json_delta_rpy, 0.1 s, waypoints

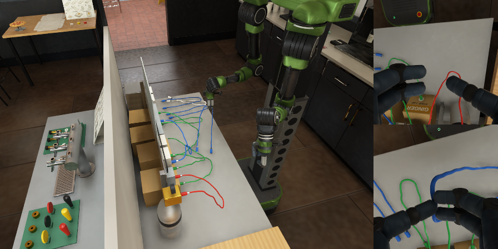R 315 -213 196, 2 1 -100, 15 99 2, 0, tips 0 -7 128, 12 6 131, -12 6 131. L 303 425 351, 1 -17 -99, 18 97 -17, 23, tips 0 21 130, 12 -19 131, -12 -19 130. Base. Camera 800 1057 1229, -18 -73 -66, -97 26 -2

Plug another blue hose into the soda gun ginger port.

{"right": {"position": {"x": -6.7, "y": -24.4, "z": -33.5}, "rotation": {"roll": -0.3, "pitch": -0.2, "yaw": 0.1}, "thumb": {"thumb_x": 0.0, "thumb_y": 6.7, "thumb_z": -4.1}, "index": {"index_x": 0.0, "index_y": -6.9, "index_z": -4.3}, "middle": {"middle_x": 0.0, "middle_y": -5.1, "middle_z": -3.2}}, "left": {"position": {"x": 0.0, "y": 0.1, "z": 0.1}, "grip": 0.19, "thumb": {"thumb_x": 0.0, "thumb_y": -0.2, "thumb_z": -0.1}, "index": {"index_x": 0.0, "index_y": 0.1, "index_z": 0.1}, "middle": {"middle_x": 0.0, "middle_y": 0.1, "middle_z": 0.1}}, "base": {"forward": -0.3, "left": -0.4, "turn_left": 0.0}}
